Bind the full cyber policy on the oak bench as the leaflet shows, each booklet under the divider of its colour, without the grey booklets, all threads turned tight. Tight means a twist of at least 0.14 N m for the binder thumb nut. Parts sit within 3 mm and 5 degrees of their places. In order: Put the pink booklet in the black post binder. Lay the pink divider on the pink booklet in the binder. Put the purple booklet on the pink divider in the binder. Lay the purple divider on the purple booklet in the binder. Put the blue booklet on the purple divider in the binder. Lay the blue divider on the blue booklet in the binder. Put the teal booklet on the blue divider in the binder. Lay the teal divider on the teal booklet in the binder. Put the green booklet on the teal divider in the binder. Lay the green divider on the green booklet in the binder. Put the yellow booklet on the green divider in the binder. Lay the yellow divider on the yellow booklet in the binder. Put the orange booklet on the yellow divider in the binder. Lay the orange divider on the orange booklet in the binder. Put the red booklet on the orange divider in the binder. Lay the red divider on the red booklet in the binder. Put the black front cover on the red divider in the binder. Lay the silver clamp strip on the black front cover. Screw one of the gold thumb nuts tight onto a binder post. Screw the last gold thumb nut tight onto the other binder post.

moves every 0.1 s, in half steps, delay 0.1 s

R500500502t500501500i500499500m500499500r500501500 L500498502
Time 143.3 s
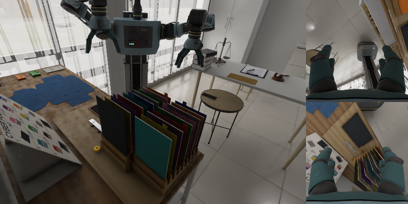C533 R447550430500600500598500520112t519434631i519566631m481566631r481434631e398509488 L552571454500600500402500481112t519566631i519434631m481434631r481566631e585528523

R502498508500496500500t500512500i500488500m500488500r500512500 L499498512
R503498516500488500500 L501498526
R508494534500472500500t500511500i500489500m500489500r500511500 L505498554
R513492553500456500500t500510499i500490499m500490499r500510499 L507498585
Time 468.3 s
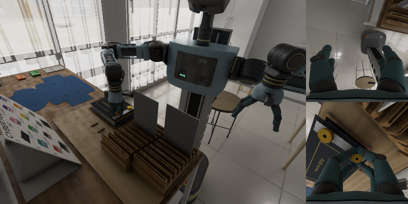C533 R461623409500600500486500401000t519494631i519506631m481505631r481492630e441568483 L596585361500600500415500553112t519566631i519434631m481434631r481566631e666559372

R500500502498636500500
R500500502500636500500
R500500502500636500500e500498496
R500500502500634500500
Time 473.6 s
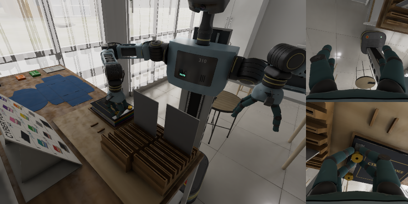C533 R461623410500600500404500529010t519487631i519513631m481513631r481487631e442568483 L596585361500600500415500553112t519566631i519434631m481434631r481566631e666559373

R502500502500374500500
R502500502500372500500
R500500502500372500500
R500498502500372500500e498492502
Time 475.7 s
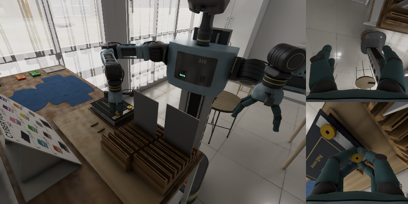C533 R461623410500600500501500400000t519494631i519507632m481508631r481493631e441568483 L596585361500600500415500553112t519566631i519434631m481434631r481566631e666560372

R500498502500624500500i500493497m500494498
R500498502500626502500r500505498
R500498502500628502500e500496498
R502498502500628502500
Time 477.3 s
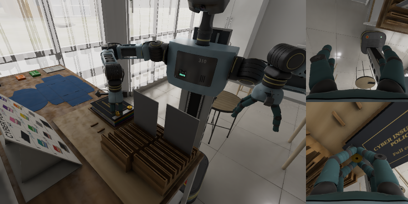C533 R461623410501600500494500600000t519493631i519506631m481507631r481494631e442569484 L596585361500600500415500553112t519566631i519434631m481434631r481566631e666559373

R500498500500626500500
R500498502500628502500
R500498502500628500500
R500500502500628500500
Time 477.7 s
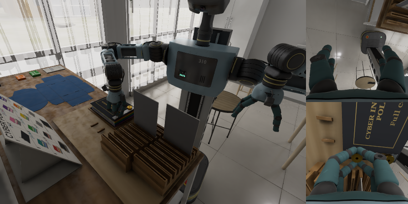C533 R461623410500600500565500576000t519493631i519506631m481507631r481494631e442568484 L596585361500600500415500553112t519566631i519434631m481434631r481566631e666560372

R500500502500628500500
R500498502500628500500
R500498502500628500500
R500500502500628500500
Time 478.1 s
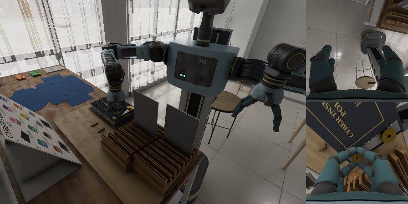C533 R461623409500600500600500508000t519493631i519506631m481507631r481494631e442569484 L596585361500600500415500553112t519566631i519434631m481434631r481566631e666560372

R500500502500628500500
R500498502500626500500
R500498502500620498500
R500498502500584498500
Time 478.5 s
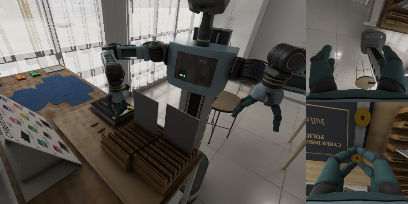C533 R461623409500600500577500436000t519493631i519506631m481507631r481494631e442569484 L596585361500600500415500553112t519566631i519434631m481434631r481566631e666560372

R500500502500544500500
Re500494496
hold
hold
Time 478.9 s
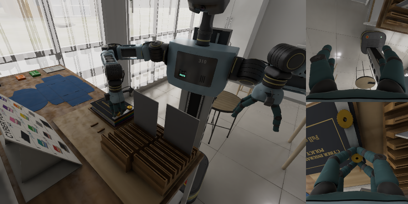C533 R461623409500600500556500417000t519493631i519506631m481507631r481494631e442570483 L596585361500600500415500553112t519566631i519434631m481434631r481566631e666559372

hold
Rt499503499i500497499m500496498r500503499
R500498502500492500500t500501500i500499500m500499499r500501500
R500498502500456500500t500494500i500507500m500506500r500493500
R500498502500416500500t500494500
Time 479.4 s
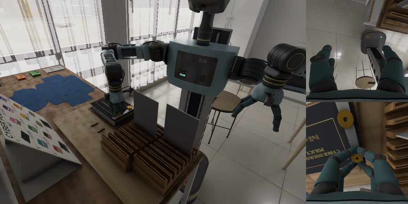C533 R461623409500600500558500419000t519493631i519507631m481508631r481494631e442569483 L596585361500600500415500553112t519566631i519434631m481434631r481566631e666559373

R502500502500386500500m500505500
R502500502500376500500i500504500
R502500502500372500500i500501500
R502498502500372500500
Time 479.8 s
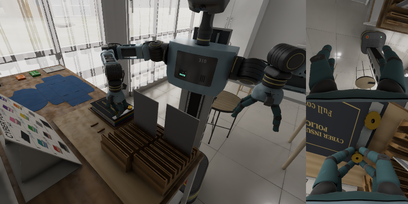C533 R461623410500600500596500472009t519487631i519513631m481513631r481487631e442569483 L596585361500600500415500553112t519566631i519434631m481434631r481566631e666559373

R500498502500372500500
R500498502500374500500
R500500500500374500500e498492498
R502500500500372500500
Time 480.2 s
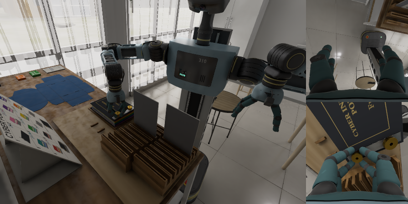C533 R461623410500600500588500548009t519487631i519513631m481513631r481487631e442569483 L596585361500600500415500553112t519566631i519434631m481434631r481566631e666559373

R502500502500372500500
R502498502500372500500
R500498502498374500500
R500498502498374500500
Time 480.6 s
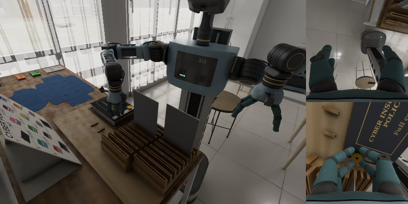C533 R462623409500600500528500596009t519487631i519513631m481513631r481487631e442568483 L596585361500600500415500553112t519566631i519434631m481434631r481566631e666559373

R500500502500372500500
R500500502500372500500
R500500502500372500500
R502498502500374500500
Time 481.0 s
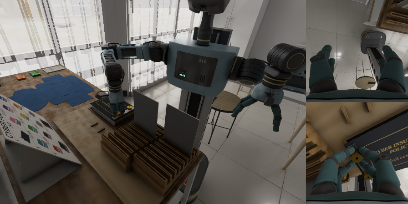C533 R461623409500600500453500588009t519487631i519513631m481513631r481487631e442569483 L596585361500600500415500553112t519566631i519434631m481434631r481566631e666559373

R502498502500374500500e498494502
R502498502500372500500
R500500502500372500500
R500500502500372498500
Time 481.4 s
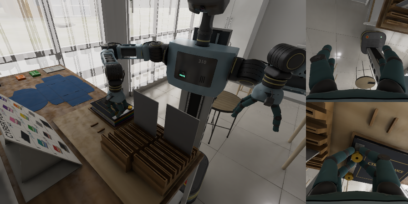C533 R461623410500600500405500530009t519487631i519513631m481513631r481487631e441568483 L596585361500600500415500553112t519566631i519434631m481434631r481566631e666560372

R500500502500372498500
R500498502500374498500
R500498502498374500500
R500500500498374500500
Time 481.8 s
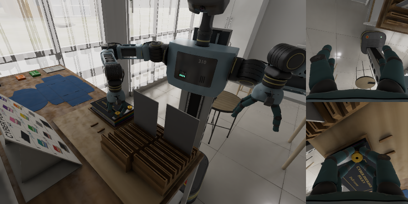C533 R461623410500600500411500454009t519487631i519513631m481513631r481487631e442568483 L596585361500600500415500553112t519566631i519434631m481434631r481566631e666560372

R502500500500372500500e500496496
R502500502500372500500
R502498502500372500500
R500500502500380500500
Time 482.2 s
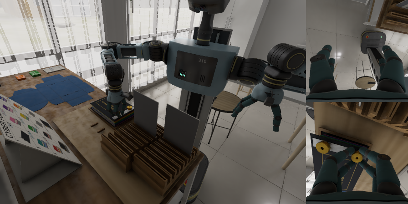C533 R461623410500600500469500405009t519487631i519513631m481513631r481487631e442568483 L596585361500600500415500553112t519566631i519434631m481434631r481566631e666559373

R500498502500416500500
hold
R502500502500486500500
hold
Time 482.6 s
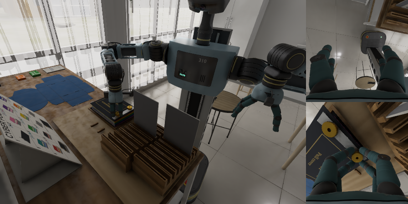C533 R461623410500600500515500401009t519487631i519513631m481513631r481487631e442568484 L596585361500600500415500553112t519566631i519434631m481434631r481566631e666559373

hold
R500498500500502500500t500505500i500495500m500494500r500504500
hold
Rt500505500i500495500r500504500
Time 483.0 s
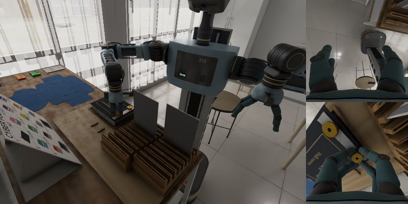C533 R461623410500600500516500401006t519489631i519511631m481511631r481488631e442568483 L596585361500600500415500553112t519566631i519434631m481434631r481566631e666559373

R500500502500508500500t500505500i500495500m500494500r500504500
R500500502500544500500i500495500r500504500
R500500502500584500500r500504501
R502498502500612500500t500503499i500495498m500495498r500504499
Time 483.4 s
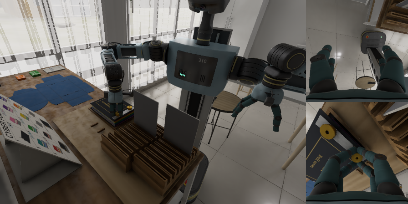C533 R461623409500600500501500400000t519493632i519507632m481506632r481492631e442568483 L596585361500600500415500553112t519566631i519434631m481434631r481566631e666559373

R502498502500624500500t500505498i500493497m500492497r500506498e500498498
R500500502500626500500t500506498
R500500502500628500500
R502498502500628502500
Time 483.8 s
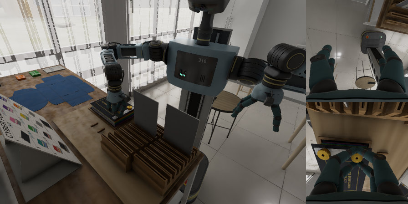C533 R461623409501600500433501426000t519494632i519506632m481506632r481493632e442568483 L596585361500600500415500553112t519566631i519434631m481434631r481566631e666559373

R502498502500628502500i500493497
R502500502500628500500
R500500502500628500500e500498498
R500498502500628500500
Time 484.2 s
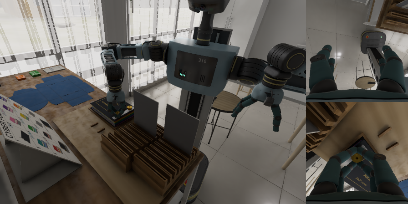C533 R461623410500600500400500495000t519494632i519506632m481506632r481493632e442568483 L596585361500600500415500553112t519566631i519434631m481434631r481566631e666559373

R500498502500626502500
R502498502500626500500
R502500502500628500500
R502500502500628500500
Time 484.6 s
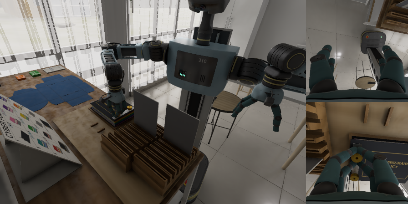C533 R461623410500600500425500566000t519494632i519506632m481506632r481493632e442568483 L596585361500600500415500553112t519566631i519434631m481434631r481566631e666559373

R500498502500628502500e498494500
R500498502500628502500
R500498502500628500500
R502500500500628500500
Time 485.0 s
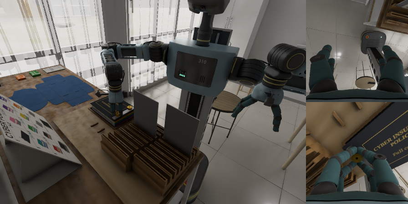C533 R461623410500600500493500600000t519494632i519506632m481506632r481493632e442568484 L596585361500600500415500553112t519566631i519434631m481434631r481566631e666560372

R500500500500626500500
R500498502500626500500
R500498502500628500500
R500500502500628500500
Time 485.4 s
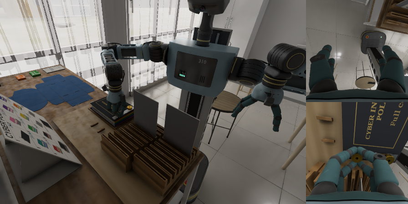C533 R461623410500600500565500576000t519494632i519506632m481506632r481493632e442568484 L596585361500600500415500553112t519566631i519434631m481434631r481566631e666560372

R500500502500628500500
R500498502500628500500
R500498502500628500500
R500500502500628500500e500496496
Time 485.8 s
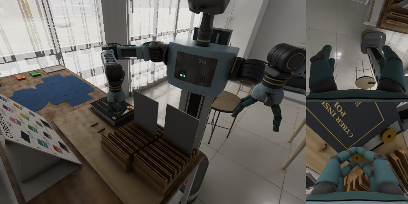C533 R461623410500600500600500508000t519494632i519506632m481506632r481493632e442569484 L596585361500600500415500553112t519566631i519434631m481434631r481566631e666560372

R500500502500628500500
R500498502500628500500
R500498502500620498500
R500498502500584500500
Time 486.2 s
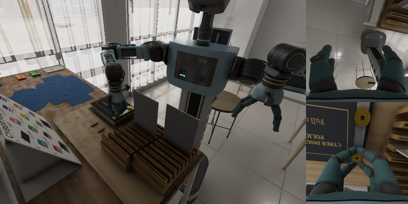C533 R461623409500600500576500435000t519494632i519506632m481506632r481493632e442569483 L596585361500600500415500553112t519566631i519434631m481434631r481566631e666559373

hold
hold
hold
hold
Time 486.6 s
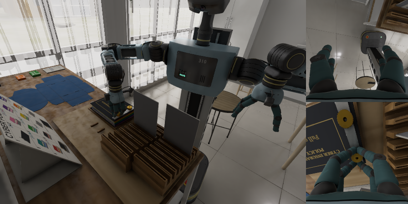C533 R461623409500600500556500417000t519494632i519506632m481506632r481493632e442569483 L596585361500600500415500553112t519566631i519434631m481434631r481566631e666559373

Rt499504498i500494498m500494497
R500500502500492500500t499502499i500497499m500497498r500502499
R500500502500458500500t500495499i500505499m500505499r500495499
R500498502500416500500t500493499i500507499m500507499r500494500
R502498502498388498500i500506499
R502500502500376498500
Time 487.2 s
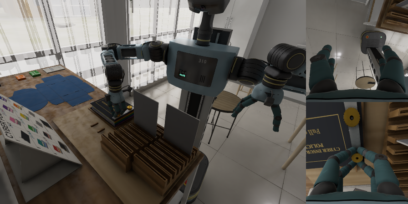C533 R461623409500600500573500432003t519491631i519510631m481509631r481490631e442569483 L596585361500600500415500553112t519566631i519434631m481434631r481566631e666559373

R502500502500374500500
R500500502500372500500e498492500
R500498502498372500500
R500498502498372500500
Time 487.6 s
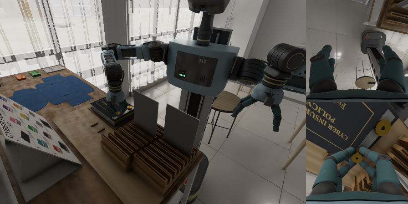C533 R461623410500600500600500501010t519487631i519513631m481513631r481488631e442569483 L596585361500600500415500553112t519566631i519434631m481434631r481566631e666559372

R502498502500372500500
R502500502500372500500
R502500500500374500500
R500500500498374500500
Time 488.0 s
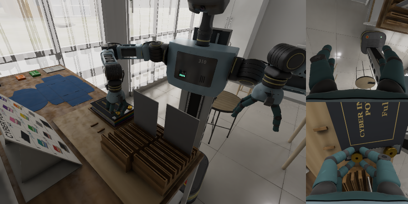C533 R461623410500600500570499571010t519487631i519513631m481513631r481487631e442569483 L596585361500600500415500553112t519566631i519434631m481434631r481566631e666560372

R500498502498374500500
R500498502498372500500
R502498502500372500500
R502500502500372500500e500496496
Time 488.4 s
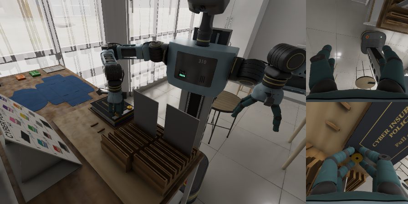C533 R461623409501600500500500600010t519487631i519513631m481513631r481487631e442569484 L596585361500600500415500553112t519566631i519434631m481434631r481566631e666560372

R500500502500372500500
R500500502498372500500
R500500502498374500500
R502498502498374500500
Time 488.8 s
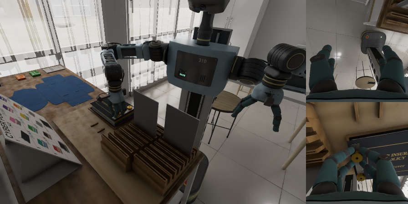C533 R461623409500600501429500571010t519487631i519513631m481513631r481487631e442568483 L596585361500600500415500553112t519566631i519434631m481434631r481566631e666559373

R502498502500372500500
R500498502500372500500
R500500502500372500500e498492502
R500500502498374500500
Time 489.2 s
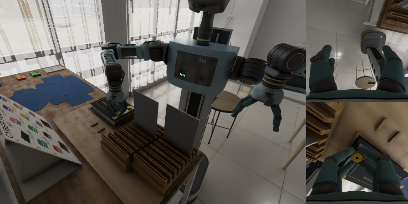C533 R462623410500600500400500501010t519487631i519513631m481513631r481487631e442568483 L596585361500600500415500553112t519566631i519434631m481434631r481566631e666559373

R500500502498374500500
R502498500500372500500
R502498502500372500500
R502498502500372500500
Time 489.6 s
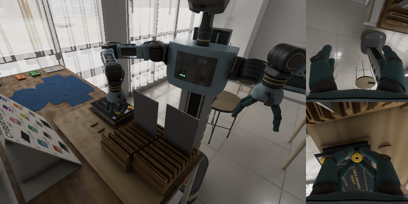C533 R461623410500600500428500431010t519487631i519513631m481513631r481487631e442568484 L596585361500600500415500553112t519566631i519434631m481434631r481566631e666559373

R500500502500374500500
R500500502500380500500
R500500500500416500500
R500498500500456500500
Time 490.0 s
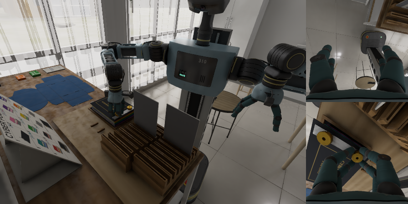C533 R461623410500600500497500400010t519487631i519513631m481513631r481487631e442568484 L596585361500600500415500553112t519566631i519434631m481434631r481566631e666559373

hold
hold
R502500502
hold
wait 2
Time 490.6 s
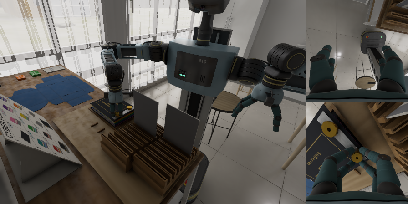C533 R461623409500600500516500401010t519487631i519513631m481513631r481487631e442568483 L596585361500600500415500553112t519566631i519434631m481434631r481566631e666559373

R502500502
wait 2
Rt500505500i500495500m500495500r500506500
R500500502500502500500
Rm500494500r500506500
R500498502500510500500t500505500i500495500m500494500r500505500
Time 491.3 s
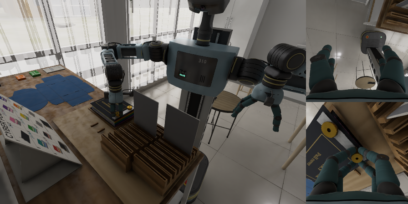C533 R462623409500600500515500401002t519491631i519510631m481510631r481491632e442568483 L596585361500600500415500553112t519566631i519434631m481434631r481566631e666559373

R502498502500544500500t500504500i500495500r500501499
R502498502500582500500t500501499i500498499m500497498r500504498
R502500502500612500500t500503499i500494498m500493497r500508497e500498496
R502500502500622500500t500504498
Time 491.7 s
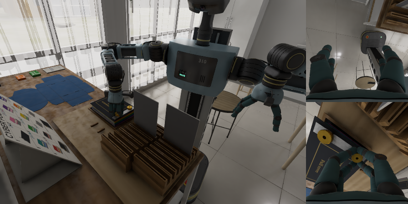C533 R462623410500600500484500401000t519493631i519507631m481507632r481493631e442568483 L596585361500600500415500553112t519566631i519434631m481434631r481566631e666559373

R502500502500626500500
R502498502500628500500i500495498r500507498
R500500502500628500500
R500500502500628500500
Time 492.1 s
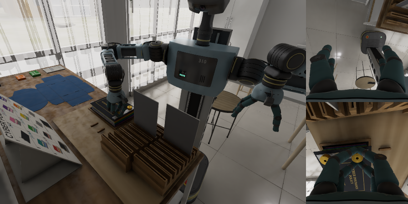C533 R462623410500600500420500440000t519494631i519507631m481508632r481495632e442568483 L596585361500600500415500553112t519566631i519434631m481434631r481566631e666559373

R500500502500628500500
R500498502500628500500r500506497e500496498
R500500502500628502500
R500500502500628502500
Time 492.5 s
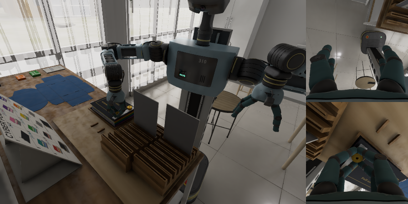C533 R462623410501600500401501514000t519494631i519506631m481508632r481495632e442568483 L596585361500600500415500553112t519566631i519434631m481434631r481566631e666559372

R502500502500628500500
R502498502500626500500
R500498502500626500500
R500500502500628500500
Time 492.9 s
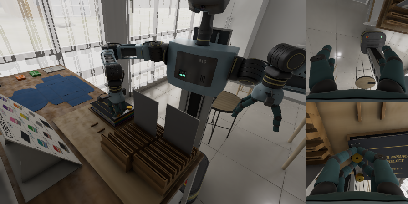C533 R462623409500600500439500579000t519494631i519506631m481508632r481495632e442568483 L596585361500600500415500553112t519566631i519434631m481434631r481566631e666559373

R502500502500628500500
R502500502500628500500e500498496
R502498502500628500500
R502498502500628500500
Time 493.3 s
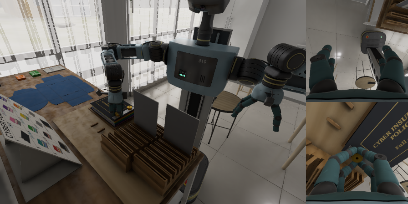C533 R461623409500600500513500599000t519494631i519506631m481508632r481495632e442569484 L596585361500600500415500553112t519566631i519434631m481434631r481566631e666559373

R502498502502628500500
R502500502502626500500
R502500502502626500500
R502498502500628500500e500498498
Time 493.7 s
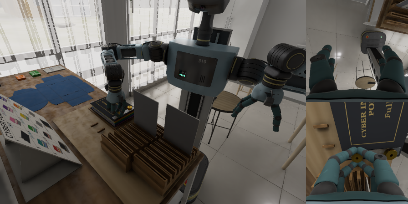C533 R461623409500600500579500562000t519494631i519506631m481507632r481495632e442569483 L596585361500600500415500553112t519566631i519434631m481434631r481566631e666559373

R502498502500628500500
R502498502500628500500
R502500502500628500500
R502500502500628500500
